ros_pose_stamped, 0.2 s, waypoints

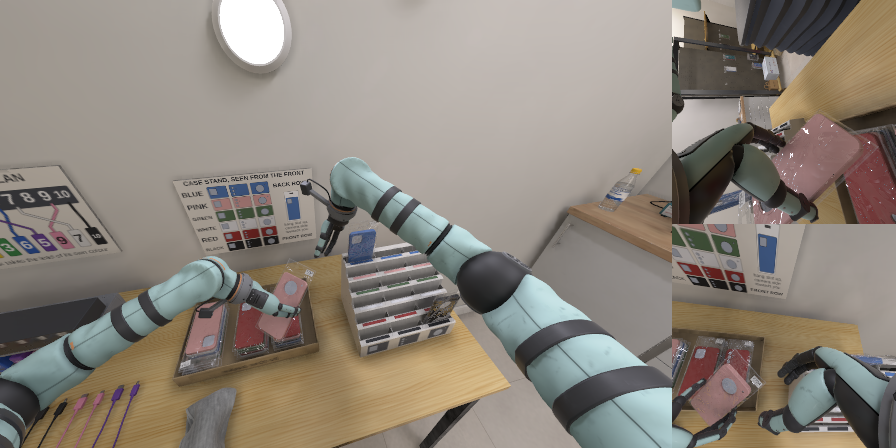R 513 92 307, -50 37 -78, 80 -14 -58, 46, tips 12 10 105, 20 68 105, 5 68 105. L 446 190 180, 61 -17 -78, 37 93 9, 76, tips 12 4 105, 18 -84 105, 3 -84 105. Base. Head 6 32. Camera 109 11 675, 82 9 -57, 11 -99 0
right_pose: {position: {x: 0.5131, y: 0.0917, z: 0.3074}, orientation: {x: -0.751, y: -0.572, z: 0.089, w: 0.317}}
right_gripper: {position: 0.0461}
right_thumb: {thumb_x: 0.0124, thumb_y: 0.0097, thumb_z: 0.1045}
right_index: {index_x: 0.0197, index_y: 0.0684, index_z: 0.1052}
right_middle: {middle_x: 0.0052, middle_y: 0.0684, middle_z: 0.1053}
left_pose: {position: {x: 0.4458, y: 0.1898, z: 0.1800}, orientation: {x: 0.192, y: 0.923, z: -0.021, w: 0.332}}
left_gripper: {position: 0.0762}
left_thumb: {thumb_x: 0.0122, thumb_y: 0.0045, thumb_z: 0.1045}
left_index: {index_x: 0.0178, index_y: -0.0842, index_z: 0.1055}
left_middle: {middle_x: 0.0034, middle_y: -0.0845, middle_z: 0.1050}
base: {forward: 0.0000, left: 0.0000, turn_left: 0.000}
head: {pan: 0.106, tilt: 0.557}

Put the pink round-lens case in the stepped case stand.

right_pose: {position: {x: 0.5206, y: 0.1155, z: 0.2939}, orientation: {x: -0.778, y: -0.528, z: 0.094, w: 0.327}}
right_gripper: {position: 0.0462}
right_thumb: {thumb_x: 0.0125, thumb_y: 0.0098, thumb_z: 0.1037}
right_index: {index_x: 0.0196, index_y: 0.0680, index_z: 0.1051}
right_middle: {middle_x: 0.0052, middle_y: 0.0685, middle_z: 0.1053}
left_pose: {position: {x: 0.4389, y: 0.1873, z: 0.1901}, orientation: {x: 0.239, y: 0.896, z: -0.024, w: 0.373}}
left_gripper: {position: 0.0613}
left_thumb: {thumb_x: 0.0120, thumb_y: -0.0064, thumb_z: 0.1059}
left_index: {index_x: 0.0177, index_y: -0.0783, index_z: 0.1067}
left_middle: {middle_x: 0.0034, middle_y: -0.0804, middle_z: 0.1052}
head: {pan: 0.106, tilt: 0.559}
